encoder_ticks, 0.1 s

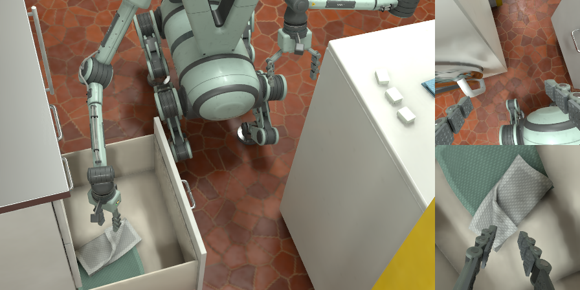R joints 20 34 -9 68 36 -83 34, 550 -448 229, 7 0 -100, -63 -77 -5, 40. L joints 87 49 -76 141 77 -99 89, 413 130 593, 34 0 -94, 0 -100 0, 116. Torso joints 19. Camera 1499 -486 1964, -54 21 -81, 26 96 7
2276,2435,1942,2820,2455,1109,2439,40,3034,2605,1182,3650,2927,922,3064,116,19

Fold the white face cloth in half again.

2286,2450,1924,2805,2483,1095,2346,40,3034,2605,1182,3650,2927,922,3064,116,19
